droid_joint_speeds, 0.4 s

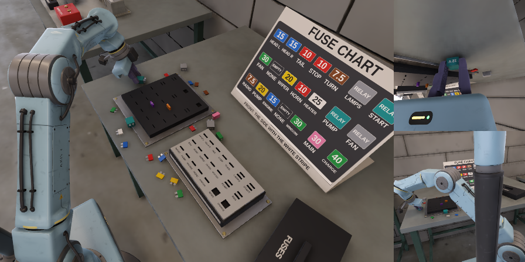R joints -52 38 0 69 -51 88 71, 493 427 15, 32 -25 -91, 61 79 0, 22. Torso joints 312. Base. Camera 251 -274 585, 37 51 -78, 82 -57 2

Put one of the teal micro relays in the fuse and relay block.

[0.49, -0.32, 0.14, 0.06, 0.55, 0.20, -0.36, 0.82, 0.000, 0.000, 0.000, 0.000]
